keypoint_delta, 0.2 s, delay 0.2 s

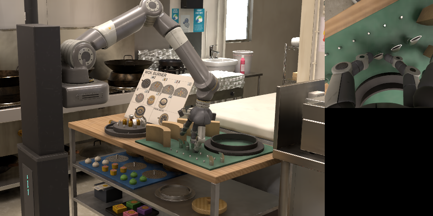R 146 592 1993, -15 99 2, -19 -5 98, 26, tips 0 -25 176, 30 125 157, 0 23 178, -30 125 157. Camera 632, 0 21 98, 100 -1 0

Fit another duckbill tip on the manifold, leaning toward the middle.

R496503501500500509503502490t500505500i500500500m500495500r500500500
